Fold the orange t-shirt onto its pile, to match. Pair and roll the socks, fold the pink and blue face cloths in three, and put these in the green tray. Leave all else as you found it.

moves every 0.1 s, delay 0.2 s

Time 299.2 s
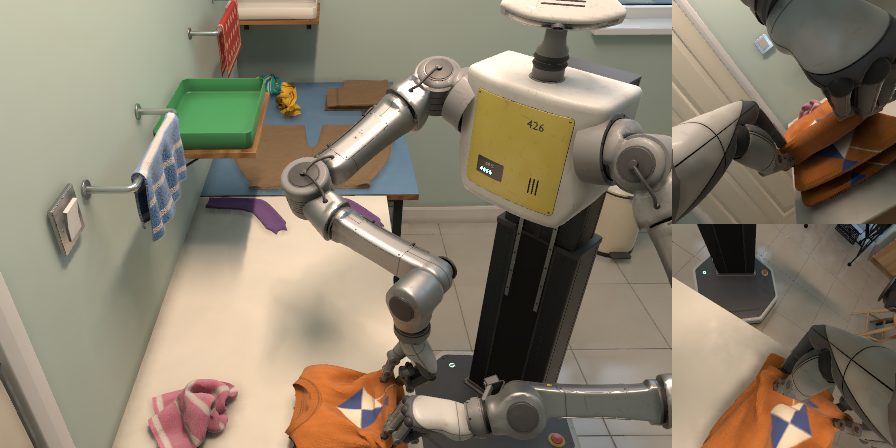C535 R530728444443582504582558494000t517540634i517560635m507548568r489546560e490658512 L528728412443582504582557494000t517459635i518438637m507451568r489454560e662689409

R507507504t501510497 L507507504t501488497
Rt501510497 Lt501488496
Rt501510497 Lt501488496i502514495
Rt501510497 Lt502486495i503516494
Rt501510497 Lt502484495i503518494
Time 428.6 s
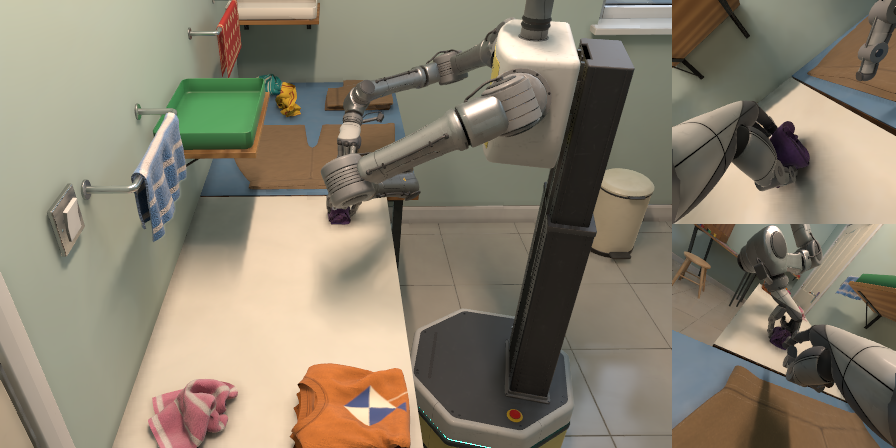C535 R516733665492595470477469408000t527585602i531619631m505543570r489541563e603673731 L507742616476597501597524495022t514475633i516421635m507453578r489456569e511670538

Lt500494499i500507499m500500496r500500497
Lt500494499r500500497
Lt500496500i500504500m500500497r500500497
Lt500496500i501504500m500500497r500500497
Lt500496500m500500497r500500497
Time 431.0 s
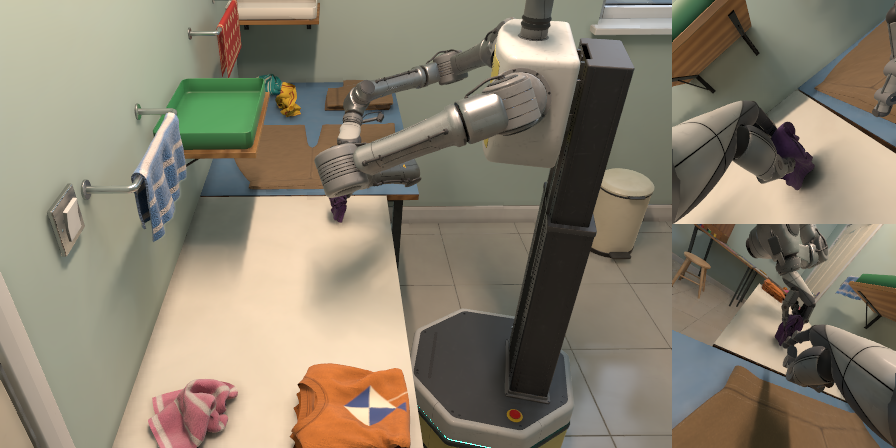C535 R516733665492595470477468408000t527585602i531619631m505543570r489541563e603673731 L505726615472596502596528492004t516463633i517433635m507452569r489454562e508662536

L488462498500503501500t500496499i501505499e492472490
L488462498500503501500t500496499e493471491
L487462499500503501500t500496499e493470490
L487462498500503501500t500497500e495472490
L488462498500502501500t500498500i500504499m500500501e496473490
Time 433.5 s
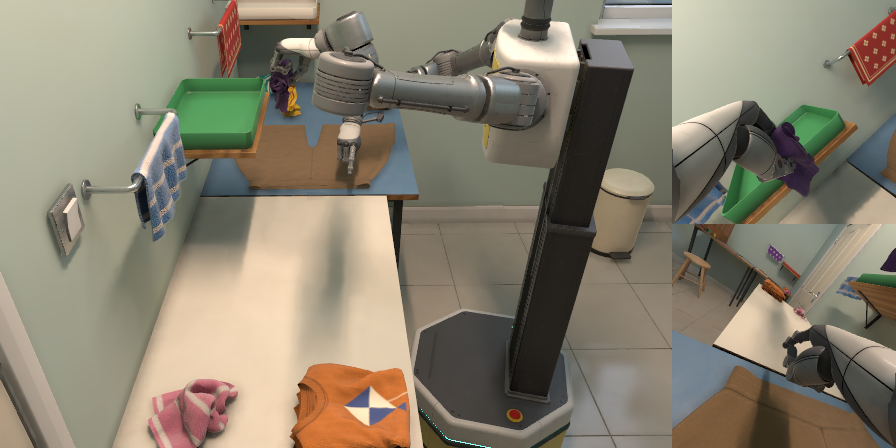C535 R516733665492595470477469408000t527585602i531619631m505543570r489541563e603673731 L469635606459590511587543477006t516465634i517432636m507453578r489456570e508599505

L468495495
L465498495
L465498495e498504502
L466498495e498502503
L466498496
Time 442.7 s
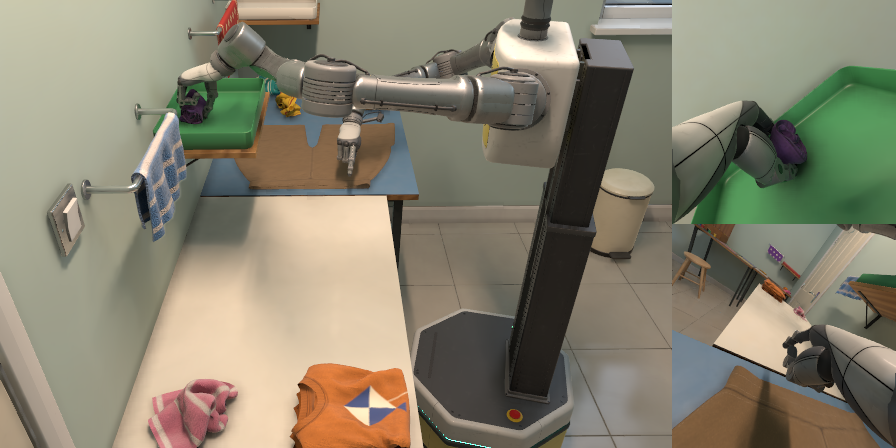C535 R516733665492595470477469408000t527585602i531619631m505543570r489541563e603673731 L415653600482598501598518491018t515473634i516424636m506452582r489457571e502608523

L502498499501500503500t500503500i500501500
Lt499504500i500497500
L502498499500500501500t500499500i500500499
L502497499t500503500i500497500
L502497499500500501500t500499500i500499500
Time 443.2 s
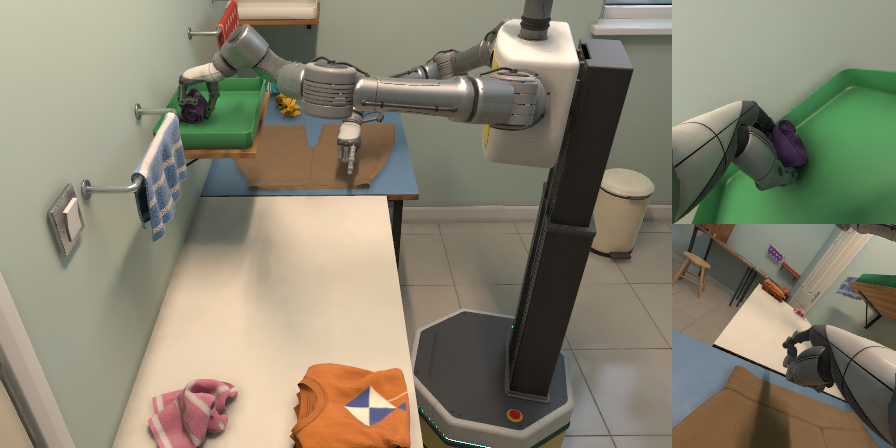C535 R516733665492595470477469408000t527585602i531619631m505543570r489541563e603673731 L415653600478597502597522491024t514478634i516422636m506453581r489457571e502609521

Lt500504500i500496500
L501498498t500501500i500499500
L501497498500500501500t500504500i500497500
L501497499t500501500i500499500
Lt500504500i500496500
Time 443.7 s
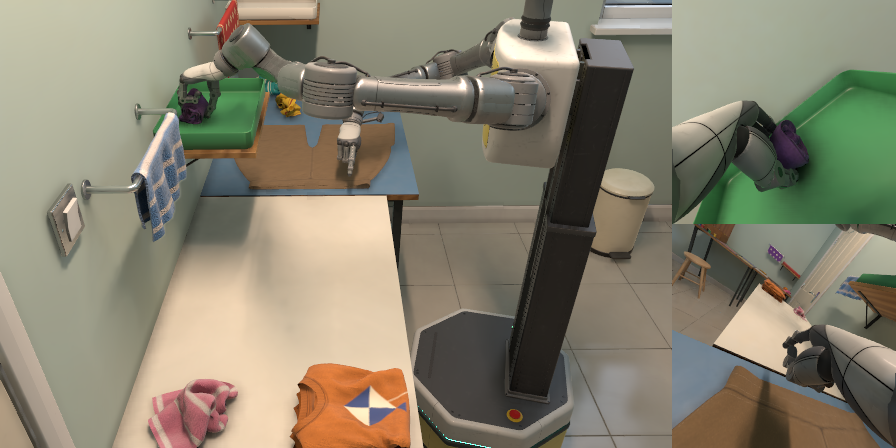C535 R516733665492595470477469408000t527585602i531619631m505543570r489541563e603673731 L415652600477597502597523491028t514480634i517418635m506453581r489457571e502609521

L502498499500500501500t500501500i500499500
L502497499t500503500i500497500
Lt500501500i499500500
L501497499t500502500i500498500
L501498499501500501500
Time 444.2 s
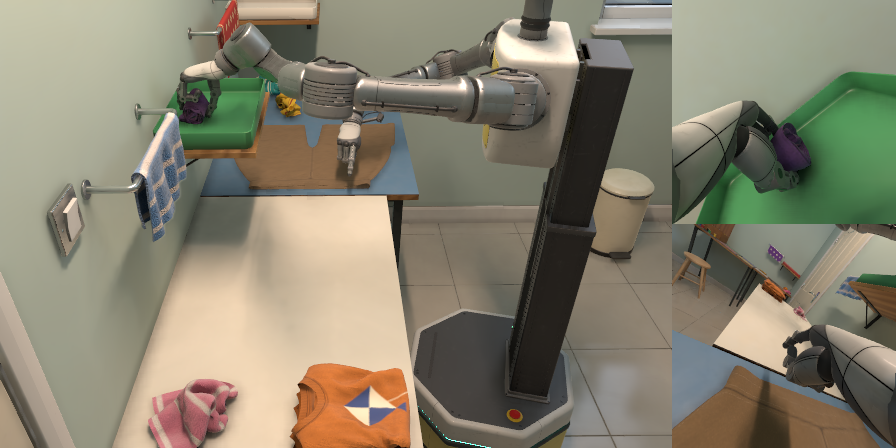C535 R516733665492595470477469408000t527585602i531619631m505543570r489541563e603673731 L415651600475597502597525491032t513483634i517416635m506453581r489457571e502608521

L501498499
hold
hold
hold
hold
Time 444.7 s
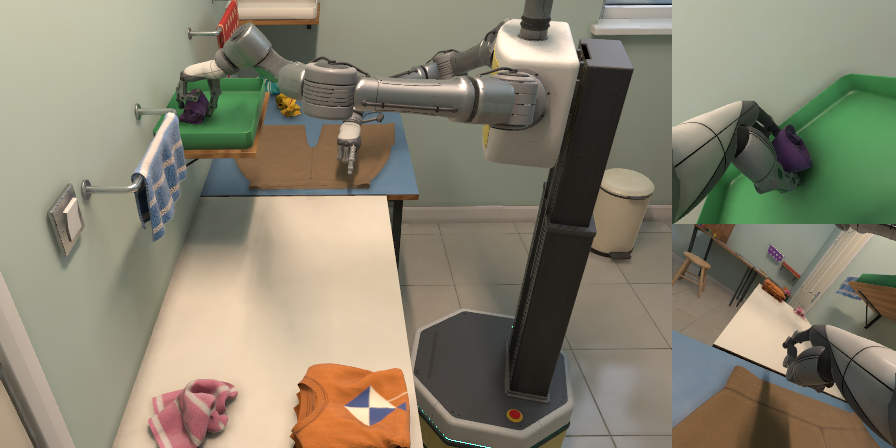C535 R516733665492595470477469408000t527585602i531619631m505543570r489541563e603673731 L415651600475597502596526491035t513485634i516414635m506453581r489457571e502609520

L503490499500500502500t500501500i500499500
L505481499500500503500t500502500i500498500
L506477499500500504500e502489499
L507478499500500504500t500501500
L512481498500501503500
L517485496500502501500t500499500i500501500
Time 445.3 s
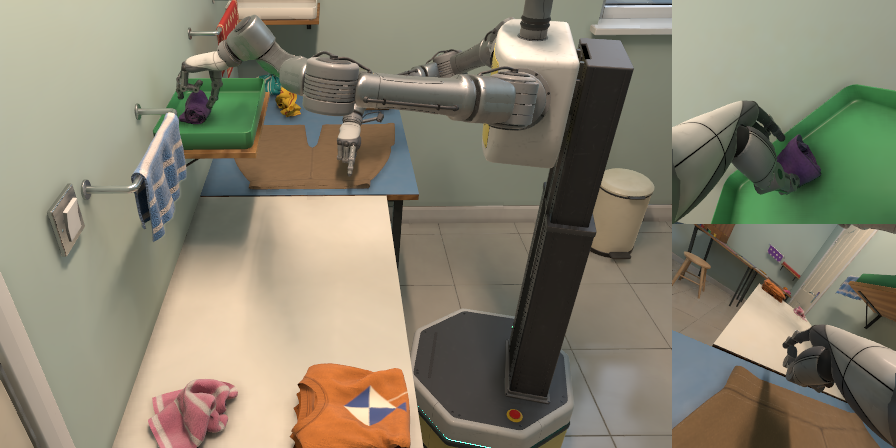C535 R516733665492595470477469408000t527585602i531619631m505543570r489541563e603673731 L416644600470595502595530491037t513486634i516412635m506453581r489457571e503606519

L519487496500502501500t500498500i500504500m500500499
L520487496t500495500i500506500m500500497r500499497
L521487496500502501500t500499500i500501500m501500500r500500501
L521488496t500499500i500503500m501500500r500500501
L520488496500502501500t500501500i500498500m500500501
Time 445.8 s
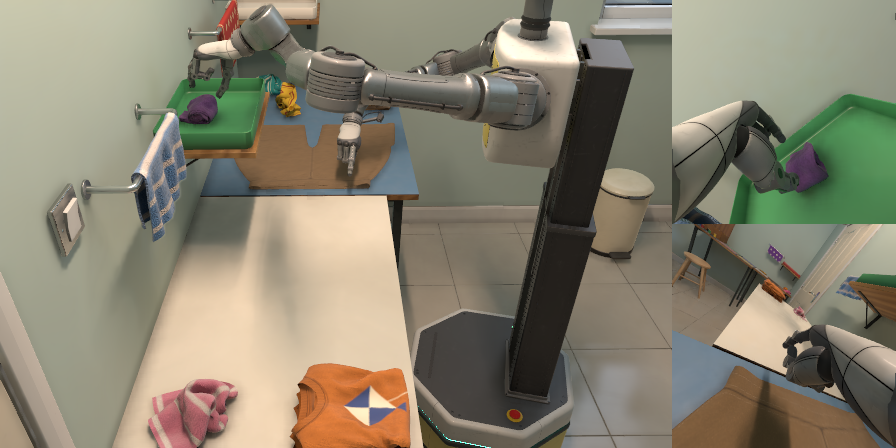C535 R516733665492595470477469408000t527585602i531619631m505543570r489541563e603673731 L425636599467594503594533489033t513483634i516416635m506453579r489456570e505602513

L519489496e505492492
L513493498500501500500
hold
L501498499
L500499499
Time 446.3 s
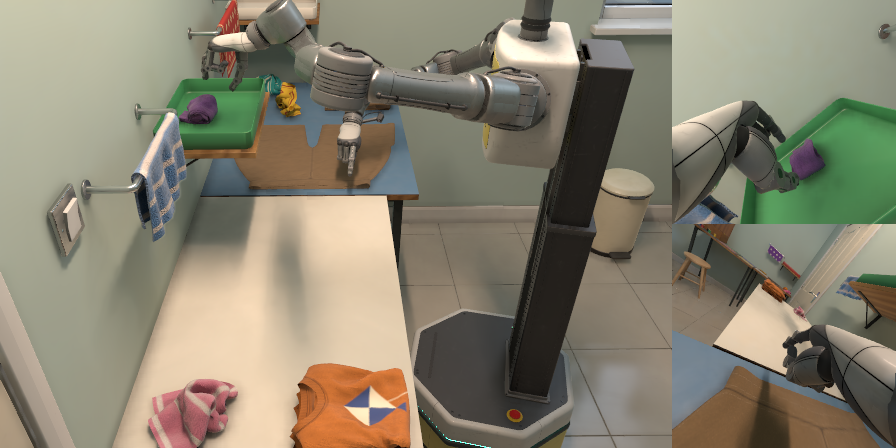C535 R516733665492595470477469408000t527585602i531619631m505543570r489541563e603673731 L433632598466594504593534487034t513484634i516415635m507453580r489457571e507598508

hold
hold
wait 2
R500494496502503499500 L517502488500504500500t500499500i500501500
R498488491504507498500 L532504477500507499500t500495500i500505500m500500499r500500499
R498484488505508498500 L540504470501508499500t500499500i500501500m500500501r500501500e519499458
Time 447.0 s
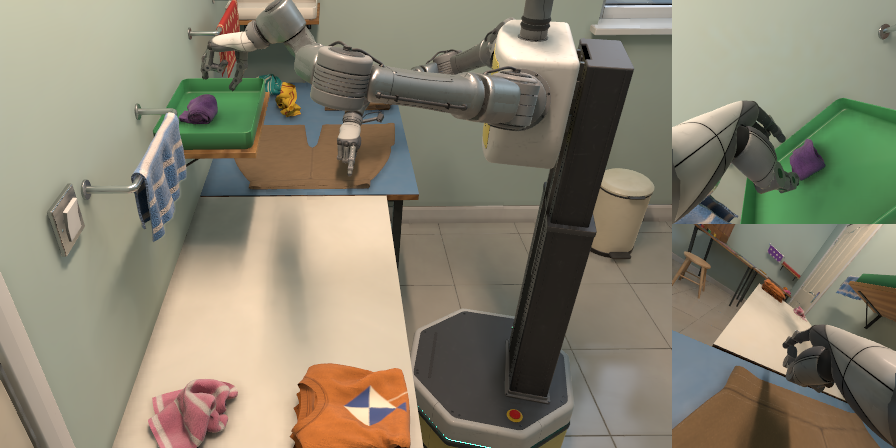C535 R516733665492595470477469408000t527585602i531619631m505543570r489541563e603673731 L433631598466594504593534486034t513484634i516415635m507453580r489457571e507598508

R498484488505508499500 L541505470501508498500t500498500i500502500r500501500
R498486490505508499500 L540506472500509498500t500494499i500506499m500500499r500500498
R497486490505508498500 L539506473499509498500t501498500i500503500m500499500r500499500
R497486490504508498500 L539506473499509498500t500498500i500502500
R498485489504509499500 L538507472500508497500t500496500i500505500m500500498r500499499
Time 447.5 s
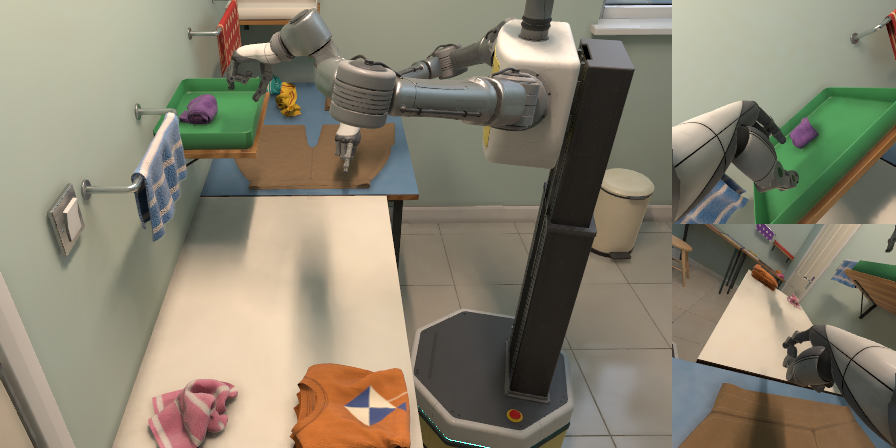C535 R514726661492597479463477410000t527585602i531619631m505543570r489541563e602668733 L451634585468594509591533474028t514480634i516419635m507453580r489457571e517598487

R499486486504509499500 L528514471500508497500t500499500i500501500m500500501r500500501e530500467
R498487483504509498500 L517521470499507496500t500495499i500505499m500500499r500500499
R497488481503509498500 L511526470498507496500t500501500i500498500m500500502r500501501
R497488481503510498500 L509527470498507496500t500501500i500499500r500500501
R498488481503510499500 L509526470498507496500
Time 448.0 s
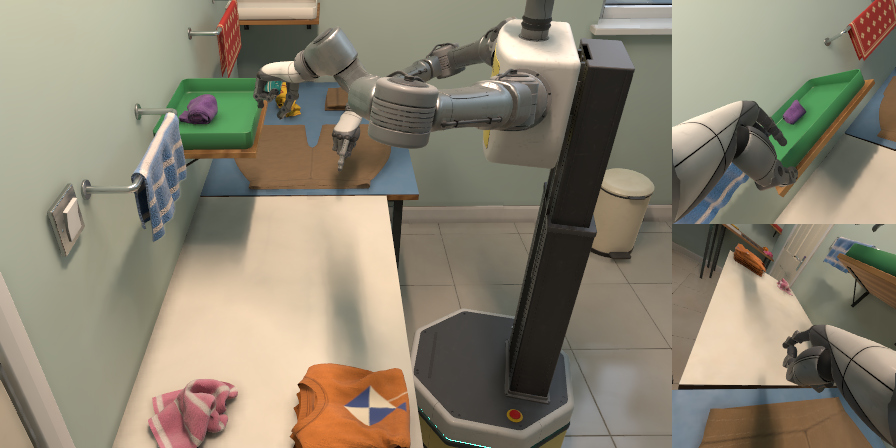C535 R513719654493599488449486415000t527585602i531619631m505543570r489541563e600668732 L467641570473595512587530461022t514476634i517423635m507453579r489456571e532598469

R499488482503510499500 L510525471499506496500t500500501
R499487482502509499500 L510526471499506497500t500497500i500502500m500500499r500500499
R498488482502509498500 L509527472498507497500t500499500i499500500m500499500r500501500
R497490482502509498500 L505529476498506497500m500499500
R496492483502509498500 L501533481499504497500m500500501
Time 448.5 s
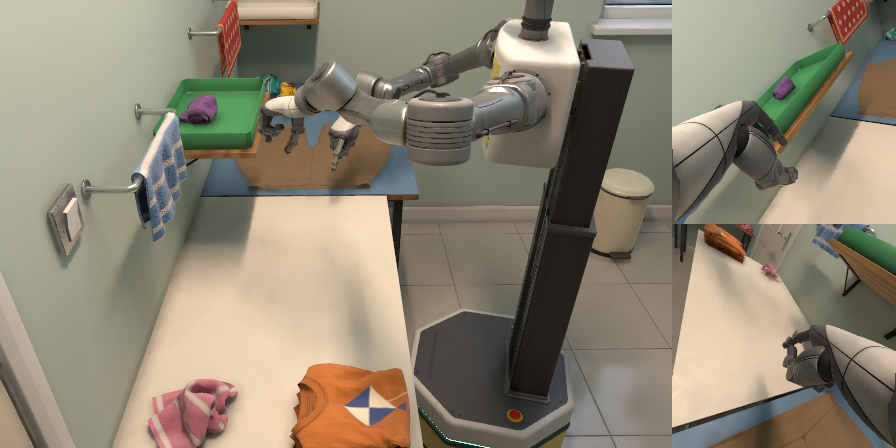C535 R511713645494600494434491425000t527585602i531619631m505543570r489541563e594674727 L471655554480597512583523450022t514476634i517422635m507453580r489456571e546601458

R496494483502509498500 L500535485499504498500i500501500r500499500
R496494483502509498500 L500534486498504498500
R497493483502509499500 L500534485498504498500
R497493484501509499500 L500534485499504498500
R497494484501509499500 L501534485499504498500
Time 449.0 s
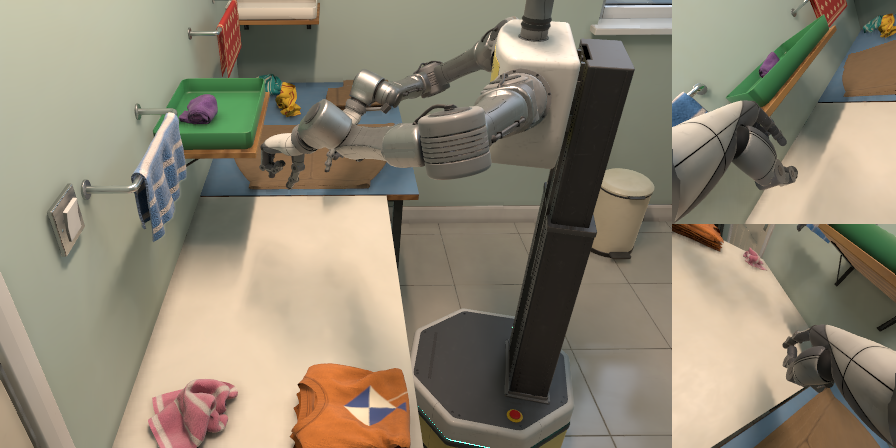C535 R508709636498600498422497437000t527585602i531619631m505543570r489541563e585680718 L472673544486598511579518442022t514476634i516422635m507453581r489456571e550604454

R497494485502509499500 L501532487498503499500e495508501
R499496490501506499500 L501520492499502499500
R500498497 L501506498
hold
hold
